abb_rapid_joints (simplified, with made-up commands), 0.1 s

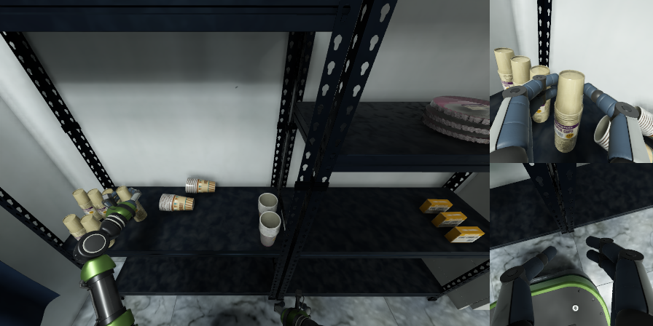R joints -3 -41 126 40 -53 76, 332 -172 432, 52 -12 -84, -18 -98 3, 44, tips 0 -31 145, 12 30 146, -12 31 146. L joints 34 2 118 61 -56 52, 612 468 740, 87 45 -17, 47 -87 12, 35, tips 0 25 145, 12 -26 146, -12 -28 147. Torso joints 258. Base. Head 0 38. Camera 117 0 1277, 79 0 -62, 0 -100 0
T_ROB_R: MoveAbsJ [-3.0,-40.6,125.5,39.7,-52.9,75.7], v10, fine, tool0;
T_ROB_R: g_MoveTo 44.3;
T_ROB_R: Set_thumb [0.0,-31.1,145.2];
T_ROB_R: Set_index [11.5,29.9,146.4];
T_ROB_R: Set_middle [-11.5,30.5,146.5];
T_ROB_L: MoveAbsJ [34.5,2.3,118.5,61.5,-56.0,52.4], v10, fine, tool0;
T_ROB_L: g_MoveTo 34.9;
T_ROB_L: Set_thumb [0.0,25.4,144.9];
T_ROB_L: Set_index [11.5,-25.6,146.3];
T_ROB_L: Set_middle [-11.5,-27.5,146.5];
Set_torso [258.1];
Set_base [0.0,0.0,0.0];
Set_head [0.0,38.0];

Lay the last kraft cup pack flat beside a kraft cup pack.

T_ROB_R: g_MoveTo 44.4;
T_ROB_R: Set_thumb [0.0,-31.3,145.2];
T_ROB_R: Set_index [11.5,29.2,146.4];
T_ROB_R: Set_middle [-11.5,30.7,146.4];
T_ROB_L: MoveAbsJ [35.5,2.6,113.6,70.5,-56.8,35.3], v400, fine, tool0;
T_ROB_L: g_MoveTo 20.2;
T_ROB_L: Set_thumb [0.0,11.4,140.9];
T_ROB_L: Set_index [11.5,-14.1,143.3];
T_ROB_L: Set_middle [-11.5,-14.9,143.4];
